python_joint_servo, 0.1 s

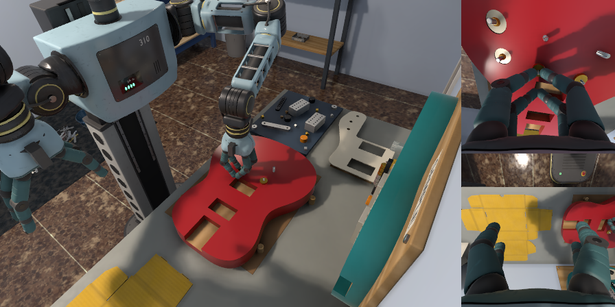R joints 0 107 28 114 -62 106 123, 353 -362 321, 0 0 -100, 0 100 0, 112, tips 19 -66 131, 19 66 131, -19 66 131, -19 -66 131. L joints 94 22 -106 101 -89 71 91, 425 14 65, 1 -8 -100, 97 22 0, 3, tips 19 10 131, 19 -10 132, -19 -6 130, -19 4 130. Torso joints 684. Base. Camera 777 -415 684, -47 53 -71, 80 60 -7
right.servo_j([-0.008, 1.870, 0.489, 1.991, -1.082, 1.857, 2.140])
right.gripper.move(0.112)
right.move_thumb(0.019, -0.066, 0.131)
right.move_index(0.019, 0.066, 0.131)
right.move_middle(-0.019, 0.066, 0.131)
right.move_ring(-0.019, -0.066, 0.131)
left.servo_j([1.646, 0.388, -1.850, 1.768, -1.550, 1.233, 1.593])
left.gripper.move(0.003)
left.move_thumb(0.019, 0.010, 0.131)
left.move_index(0.019, -0.010, 0.132)
left.move_middle(-0.019, -0.006, 0.130)
left.move_ring(-0.019, 0.004, 0.130)
torso.move(0.684)
base.move(0.000, 0.000, 0.000)

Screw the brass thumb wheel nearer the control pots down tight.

right.servo_j([-0.011, 1.875, 0.490, 1.989, -1.080, 1.855, 2.139])
left.servo_j([1.623, 0.397, -1.835, 1.770, -1.520, 1.252, 0.949])
left.gripper.move(0.000)
left.move_thumb(0.019, -0.007, 0.123)
left.move_index(0.019, 0.016, 0.117)
left.move_middle(-0.019, 0.015, 0.118)
left.move_ring(-0.019, -0.017, 0.117)
